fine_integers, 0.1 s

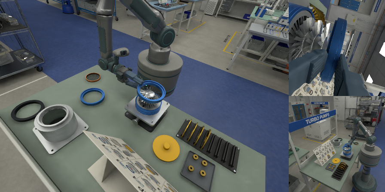R 349 168 205, -22 97 -9, -1 8 100, 18. Base. Camera 740 572 647, -53 -49 -69, -74 66 10
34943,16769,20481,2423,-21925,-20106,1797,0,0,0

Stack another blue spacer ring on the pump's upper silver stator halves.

35119,16527,19568,2406,-21846,-20179,0,12,2,-1
